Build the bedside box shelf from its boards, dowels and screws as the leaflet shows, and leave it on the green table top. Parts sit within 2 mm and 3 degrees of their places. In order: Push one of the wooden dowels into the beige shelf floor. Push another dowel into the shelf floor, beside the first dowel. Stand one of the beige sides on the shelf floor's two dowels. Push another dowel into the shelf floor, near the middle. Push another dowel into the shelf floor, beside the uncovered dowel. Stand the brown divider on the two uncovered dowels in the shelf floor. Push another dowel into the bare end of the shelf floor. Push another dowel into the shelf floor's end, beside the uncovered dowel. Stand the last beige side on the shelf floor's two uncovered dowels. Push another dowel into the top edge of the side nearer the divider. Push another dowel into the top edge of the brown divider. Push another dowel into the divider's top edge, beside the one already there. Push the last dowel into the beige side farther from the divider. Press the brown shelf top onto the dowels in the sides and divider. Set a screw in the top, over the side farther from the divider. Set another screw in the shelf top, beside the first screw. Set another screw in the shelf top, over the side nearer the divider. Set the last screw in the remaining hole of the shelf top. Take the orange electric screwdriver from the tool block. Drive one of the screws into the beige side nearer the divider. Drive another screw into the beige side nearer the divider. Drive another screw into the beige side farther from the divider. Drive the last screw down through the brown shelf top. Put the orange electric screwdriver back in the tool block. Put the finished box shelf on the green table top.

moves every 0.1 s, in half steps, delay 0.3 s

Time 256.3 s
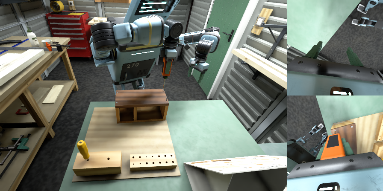C539 R533586423501600500507500400042e460537400 L589614448500600500450500586080e626559515

R502528498
hold
hold
hold
R500526498
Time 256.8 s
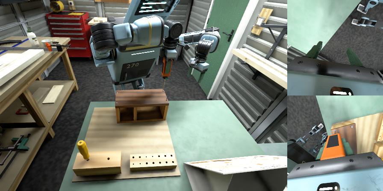C539 R533587423501600500507500400042e460538399 L589614448500600500450500586080e626559515

R500526498
R500526498
hold
R502526498
R500528498
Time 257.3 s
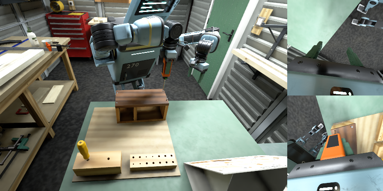C539 R533587423501600500507500400042e460538399 L589614448500600500450500586080e626559515

hold
hold
R502526498
hold
R500526498
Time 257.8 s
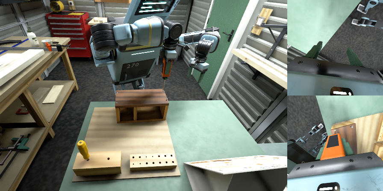C539 R533587423501600499507499400042e460538399 L589614448500600500450500586080e626559515

R500526498
R500528498
hold
hold
hold
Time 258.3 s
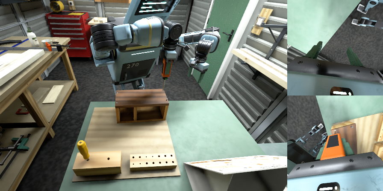C539 R533588423501600499508499400042e460538399 L589614448500600500450500586080e626559515

hold
hold
R500526498
R500528498
hold
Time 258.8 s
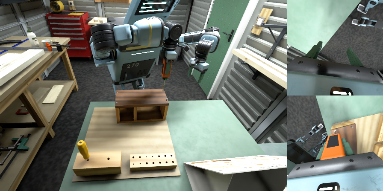C539 R533588423501600499508499400042e460538399 L589614448500600500450500586080e626559515

hold
hold
hold
hold
hold
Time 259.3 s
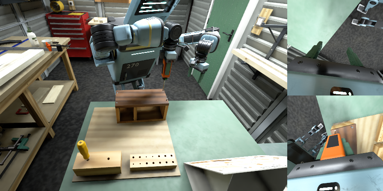C539 R533588423501600499509499400042e460539399 L589614448500600500450500586080e626559515

hold
R500504498
R501482492
R504460461
R505448427
R506458413
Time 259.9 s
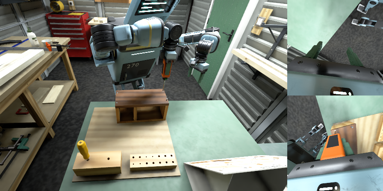C539 R534588423501600500507500400042e460539399 L589614448500600500450500586080e626559515

R508474413
R506494435
R503508464
R501508486
hold
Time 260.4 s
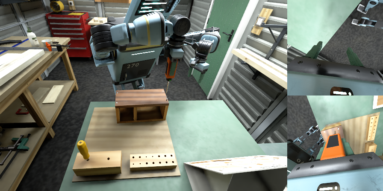C539 R535578403500600500506500400042e460539399 L589614447500600500450500586080e626558515

hold
R502510502
R504518502
R504518500
R502512500
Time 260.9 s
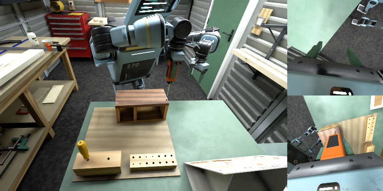C539 R536581400500600500506500400042e460540398 L589614448500600500450500586080e626558515

R500510500
R500510500
R500514500
R500518500
R500516500
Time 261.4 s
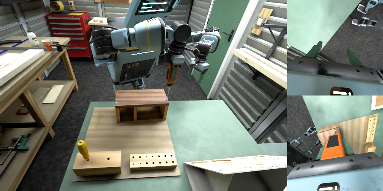C539 R536584400500600500506500400042e460542397 L589614448500600500450500586080e626558515

R500518500
R500520498
R500522498
R500524498e498502498
hold
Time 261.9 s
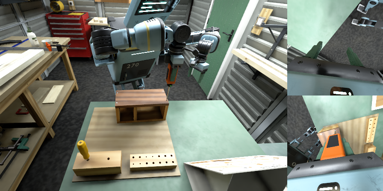C539 R536584401501600499506499400042e460542397 L589614448500600500450500586080e626559515

hold
hold
hold
hold
hold
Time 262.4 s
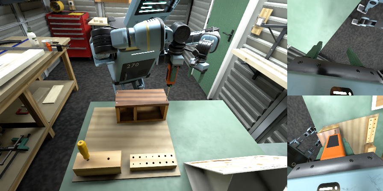C539 R536585401501600499507499400042e460541397 L589614448500600500450500586080e626559515

R502522498
R502524498
R502526498
R500528498
hold
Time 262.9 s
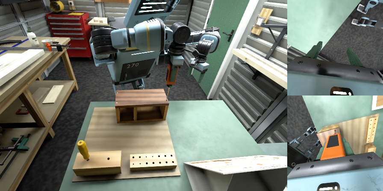C539 R536585401500600500507500400042e460542397 L589614448500600500450500586080e626559515

R502528498
hold
R502528498
hold
hold
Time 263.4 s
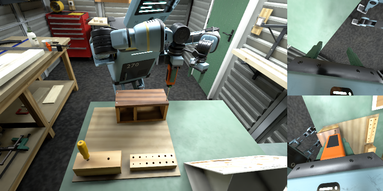C539 R536586401501600499507499400042e460542397 L589614448500600500450500586080e626559515

R502528498
hold
R502528498
hold
R500528498
